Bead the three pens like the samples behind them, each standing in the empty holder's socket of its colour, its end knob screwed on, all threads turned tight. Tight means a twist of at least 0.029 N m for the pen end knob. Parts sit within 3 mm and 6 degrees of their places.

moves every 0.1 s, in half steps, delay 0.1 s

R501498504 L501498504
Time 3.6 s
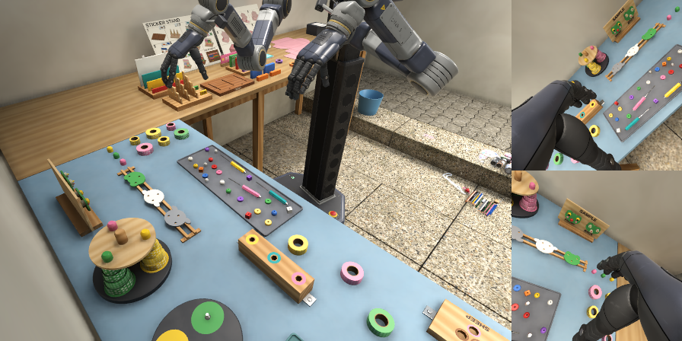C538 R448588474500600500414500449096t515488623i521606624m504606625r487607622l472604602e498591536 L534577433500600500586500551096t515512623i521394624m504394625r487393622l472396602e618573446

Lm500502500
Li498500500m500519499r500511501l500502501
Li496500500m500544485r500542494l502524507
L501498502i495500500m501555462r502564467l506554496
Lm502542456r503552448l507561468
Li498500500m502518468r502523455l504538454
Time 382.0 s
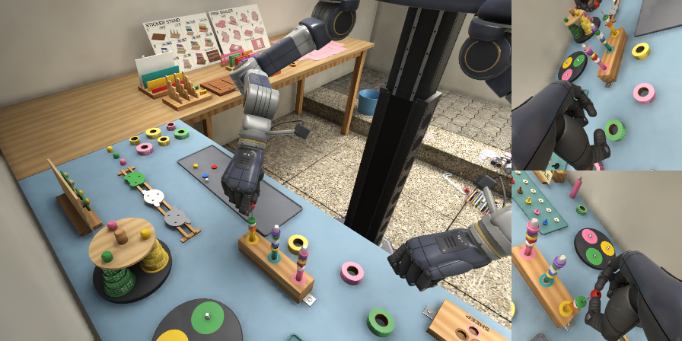C538 R497623370503600497463498407003t518533606i519559608m507543566r490541560l479540554e495586474 L573626328498600500599502488011t518471606i517435608m507456574r490460566l478461560e666584360

R502506504
R501506502
R501508502
R502520504
R500528504
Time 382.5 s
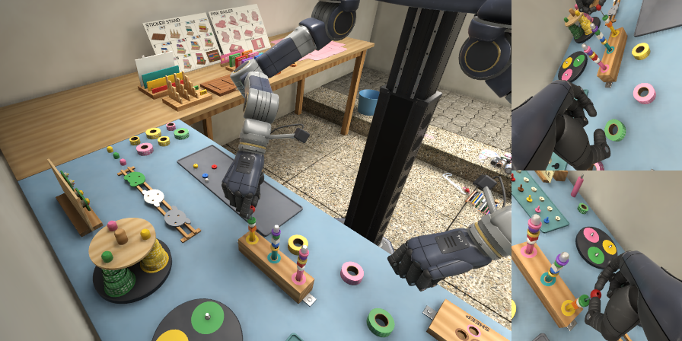C538 R497626370503600497463498407003t518533606i519559608m507543566r490541560l479540554e496588474 L573626329498600500599503488011t518471606i517435608m507456574r490460566l478461560e666584360

R499528503
R501524502
R502512504
hold
hold
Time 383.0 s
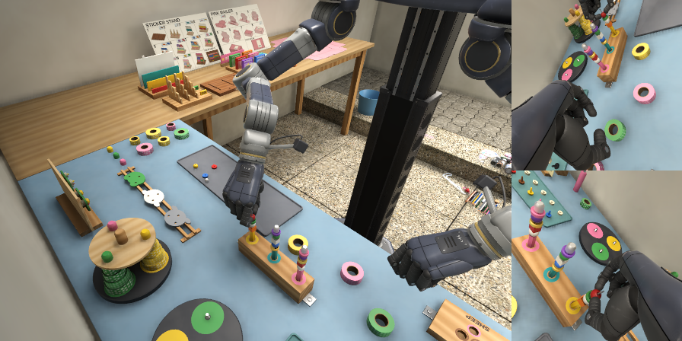C538 R497631370503600497463498407003t518533606i519559608m507543566r490541560l479540554e498590475 L573626329498600500599503488011t518471606i517435608m507456574r490460566l478461560e666584360

hold
hold
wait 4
Rt501502499i500496498m500501500r499501499l500500499
Rt500501499i500498499r500500499
Rt500499500i500501500m500499500r500499500l500500501
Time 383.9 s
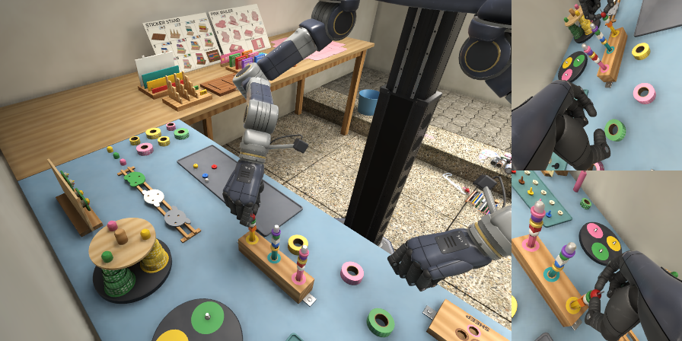C538 R497631370503600497463498407004t518533607i518559608m506544566r490541559l478540554e498590475 L573626329498600500599503488011t518471606i517435608m507456574r490460566l478461560e666584360

Rt499498500i500502500m500499500r500500501l500500501
Rt500496501i500503500
Rt500495501i500504500
Rt500495500i499507500m500500503r500500502l500500501
Rm500500505r500499503l500500502
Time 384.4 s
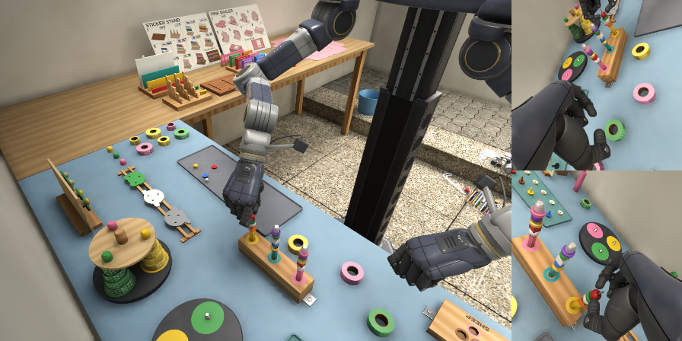C538 R497631370503600497463498407011t518527607i518564608m507543567r490541560l478540555e498590475 L573626329498600500599502488011t518471606i517435608m507456574r490460566l478461560e666584360

Rm500500506r500498503
Rr500499503l500500502
Rm500500503
Rr500500502
Rr500501502l501499502
R499494503498494501500
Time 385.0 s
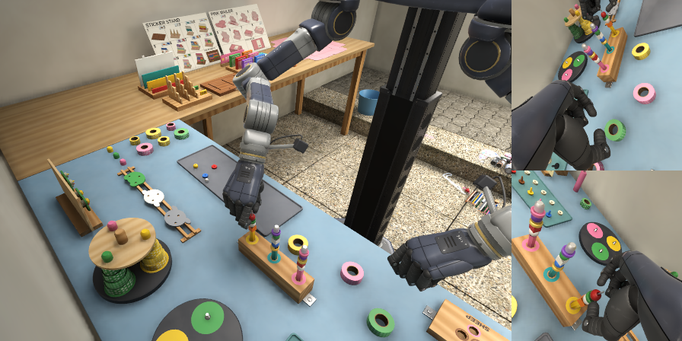C538 R497631370503600497463498407014t518526607i517568608m506543574r490540565l478540558e498590475 L573626329498600500599502488011t518471606i517435608m507456574r490460566l478461560e666584360

R501486502498484501500
R501476502501476502500
R499470503501468502500e484472498
R497466503500464500500
R493466505500462500500
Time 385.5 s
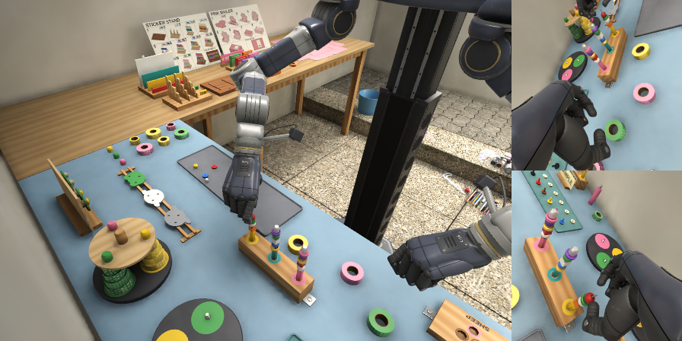C538 R496625370502600498487498401014t518526607i517568608m506543574r490540566l479539559e495585475 L573626329498600500599503488011t518471606i517435608m507456574r490460566l478461560e666584360

R489472509500462500500
R482478514500462500500
R477480518498462501500
R476484521499462503500
R476488521499462503500
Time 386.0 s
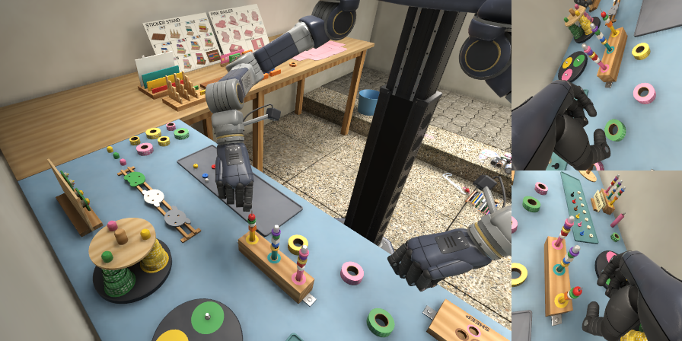C538 R491619374502600498523498403014t518526607i517568608m506543574r490540566l479539559e493581475 L573626329498600500599502488011t518471606i517435608m507456574r490460566l478461560e666584360

R476488521500462500500
R476490521500462500500
R476490521499462503500
R478492525499464503500e493474483
R479494526500464500500
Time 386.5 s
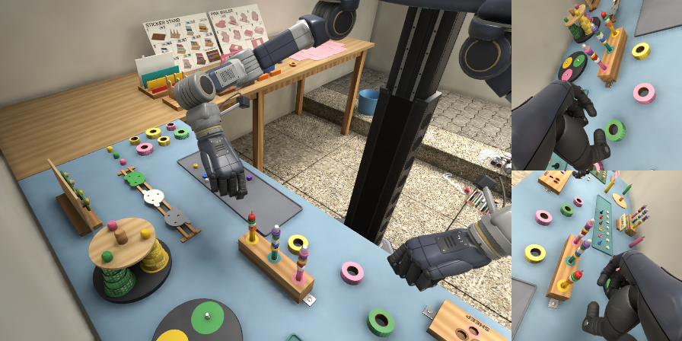C538 R485617379502600498556498417014t518526607i517568608m506543574r490540566l479539559e491577471 L573626328498600500599502488011t518471606i517435608m507456574r490460566l478461560e666584360

R479494526500462500500
R479496526498462501500
R474502537499468503500
R465508551501476502500
R459518572500488500500
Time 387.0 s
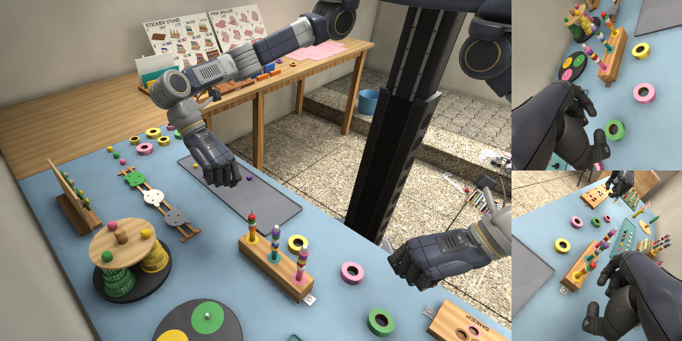C538 R477617388502600498579498439014t518526607i517568608m506543574r490540566l479539559e491572468 L573626328498600500599503488011t518471606i517435608m507456574r490460566l478461560e666584360

R460532586500496500500
R465546593e492526564
R470554593e497526564
R473556591
R474556589
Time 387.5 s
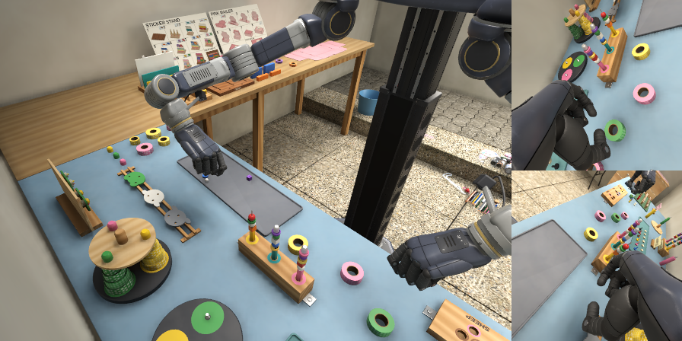C538 R467630413502600498580497440014t518526607i517568608m506543574r490540566l479539559e490580486 L573626329498600500599502488011t518471606i517435608m507456574r490460566l478461560e667584360

R474556589
R475556591
R474556589
R475556586e508510534
R481546573
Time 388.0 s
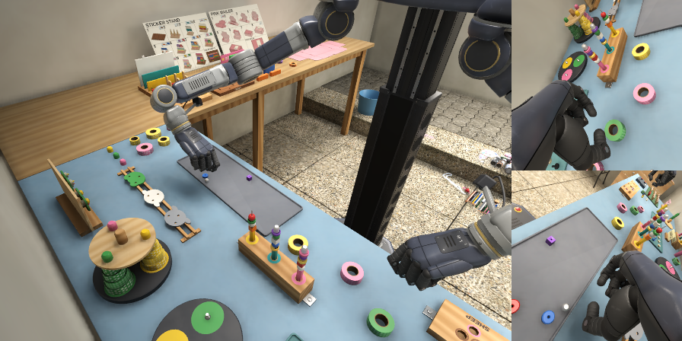C538 R460646437502600498580497440014t518526607i517568608m506543574r490540566l479539559e493586499 L573626329498600500599502488011t518471606i517435608m507456574r490460566l478461560e666584360

R486532554
R493518529
hold
R501498502
hold
hold
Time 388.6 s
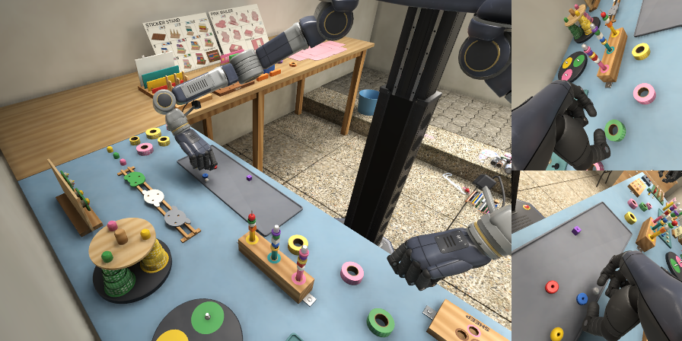C538 R458651444502600498580498440014t518526607i517568608m506543574r490540566l479539559e494587501 L573626329498600500599502488011t518471606i517435608m507456574r490460566l478461560e666584360

hold
hold
R504498498
hold
R503498501
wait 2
R503522503
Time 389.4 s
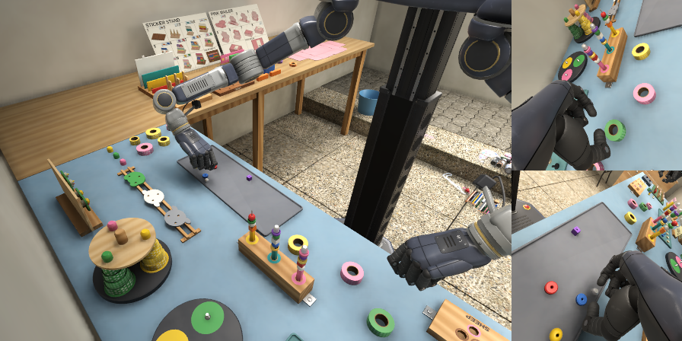C538 R458650444502600498580498440014t518526607i517568608m506543574r490540566l479539559e494587501 L573626329498600500599502488011t518471606i517435608m507456574r490460566l478461560e666584360

R503544503
R503546501
R503536501
R502520504
hold
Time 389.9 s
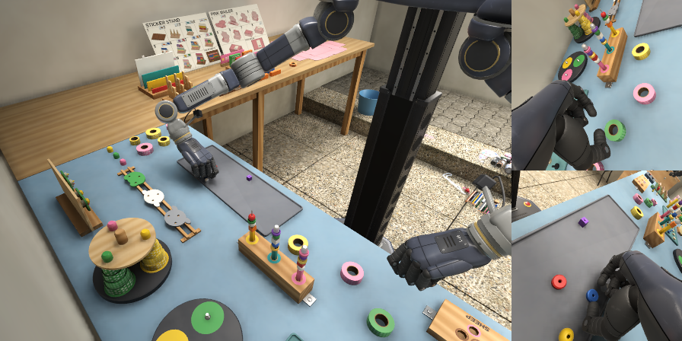C538 R458660444502600498580497440014t518526607i517568608m506543574r490540566l479539559e495590497 L573626329498600500599502488011t518471606i517435608m507456574r490460566l478461560e666584360

R503498501
hold
Rt500505500i500495500
hold
Ri501494500
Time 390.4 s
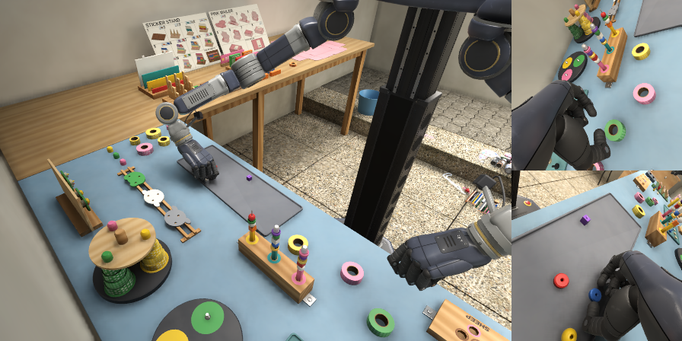C538 R458661444502600498580498440011t518528607i517565608m507543574r490540566l479539559e495590497 L573626329498600500599502488011t518471606i517435608m507456574r490460566l478461560e666584360

Rt500502500i501494500
Ri501494500
Ri500499500
R501500502t500500499i500498498r500500499
Rt500501498i500498497m500500497r500500497l500500497
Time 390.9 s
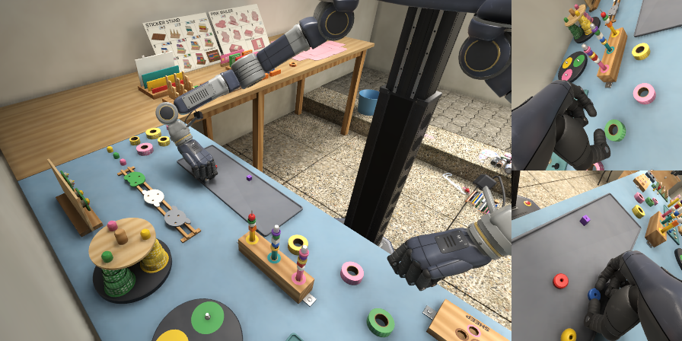C538 R458660444502600498580498440006t517530607i518560609m507543574r490540566l479539559e495590497 L573626329498600500599502488011t518471606i517435608m507456574r490460566l478461560e666584360

R501498502t500502498i500495498
R501490502t500503499i501496499m500500497r500500497
R503480501m500500497r500500497l501501498
R508462492m500500497r500500497l501501498
R513448479i501495498m500500497l500501498e494488511
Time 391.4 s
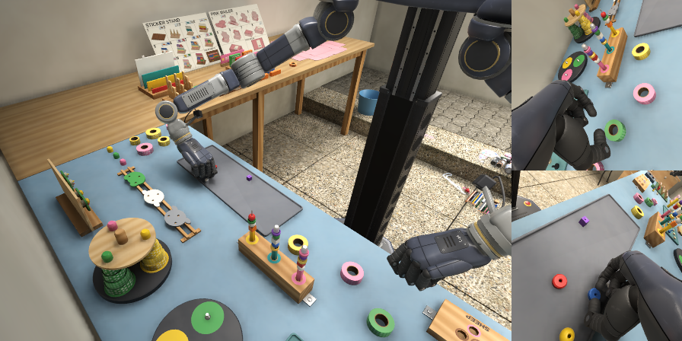C538 R458658444502600498580498440005t518531607i518560609m507543570r490540562l479540556e495589499 L573626329498600500599502488011t518471606i517435608m507456574r490460566l478461560e666584360

R526444452e494488500
R538446430m500501498r500501498l500500499e494494485
R544446419e493494473
R545446416e492490464
R545448416e491488458
